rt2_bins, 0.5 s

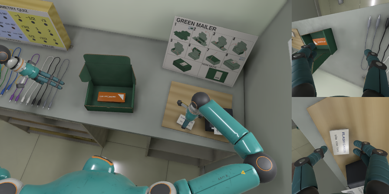R 406 -396 896, -1 1 -100, 85 -52 -1, 67, tips 0 -43 145, 12 41 146, -12 41 146. L 526 261 1024, -2 -44 -90, 30 85 -43, 125, tips 0 72 146, 12 -70 147, -12 -70 146. Base. Camera 84 -167 1855, 42 -2 -91, 1 -100 3

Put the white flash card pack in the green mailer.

0 128 128 103 128 128 134 117 128 127 128 128 129 128 128 129 128 128 128 128 128 128 128 1 128 128 128 128 128 128 128 128 128 128 128 128
